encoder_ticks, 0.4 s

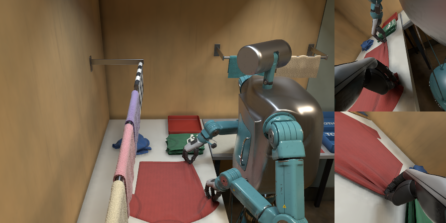R joints -13 23 -20 132 -5 -72 32, 336 -199 21, 0 0 -100, 100 0 0, 0, tips 14 44 123, 21 52 124, 4 55 124. L joints 3 40 -47 133 23 -62 0, 254 87 21, -1 1 -100, -51 86 1, 0, tips 12 -44 122, 23 -54 125, 4 -55 125. Torso joints 329. Base. Camera 478 1131 986, -1 -89 -45, -100 1 0
1898,2315,1816,3548,1990,1224,2411,0,14,44,123,21,52,124,4,55,124,2077,2501,1510,3561,2312,1343,2046,0,12,-44,122,23,-54,125,4,-55,125,329,0,0,2048

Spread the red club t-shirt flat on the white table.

1857,2321,1816,3574,1971,1233,2420,0,19,72,107,19,35,115,5,45,120,2049,2512,1501,3583,2289,1347,2051,0,19,-72,107,19,-34,114,5,-45,120,329,0,0,2048
